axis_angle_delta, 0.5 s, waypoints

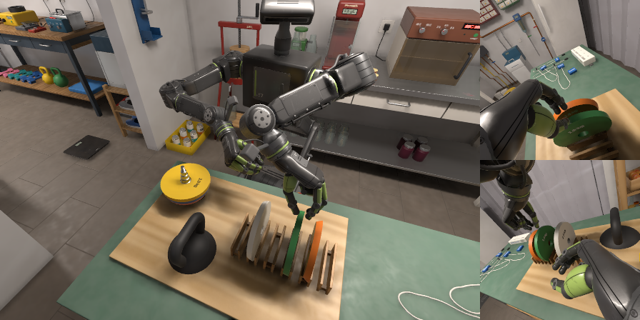R 478 160 147, -20 87 -45, 97 23 1, 12, tips 15 33 124, 24 60 125, 6 60 125, -10 40 66, -22 39 60. L 601 341 197, 22 22 -95, 21 -96 -18, 13, tips 15 -33 124, 24 -61 126, 6 -61 125, -10 -40 66, -21 -39 59. Base. Camera 941 396 637, -62 -41 -67, -54 84 -1

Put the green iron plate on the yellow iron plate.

right position: 0.0 0.0 0.0; gripper: 1.2; thumb: 0.0 0.0 0.0; index: 0.0 0.0 0.0; middle: 0.0 0.0 -0.1; ring: 0.0 0.0 0.0; little: 0.0 0.0 0.0
left position: 1.4 0.3 -5.4; gripper: 2.0; thumb: 0.0 0.3 0.0; index: 0.0 -0.3 0.0; middle: 0.0 -0.4 0.0; ring: 0.0 0.0 0.0; little: 0.1 0.0 -0.1
